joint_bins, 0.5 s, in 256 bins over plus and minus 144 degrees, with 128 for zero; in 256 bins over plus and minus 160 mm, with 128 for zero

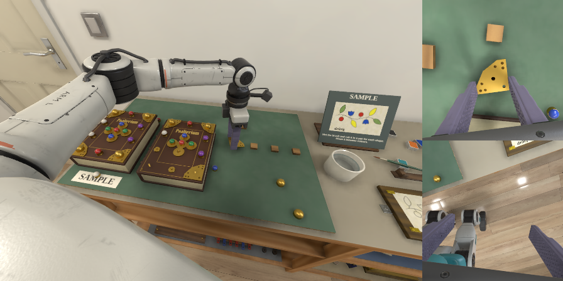R joints 152 67 -115 118 -54 108 -119, 311 -309 295, 0 0 -100, -17 -98 0, 128. L joints 90 27 -96 73 92 -84 -12, 557 158 37, 0 0 -100, -85 -53 0, 53. Torso joints 327. Base. Head 27 46. Camera 142 37 477, 62 32 -72, 46 -89 0

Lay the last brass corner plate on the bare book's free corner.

128 128 128 127 128 128 128 255 137 143 129 148 133 122 129 87 125 128 128 128 128 128
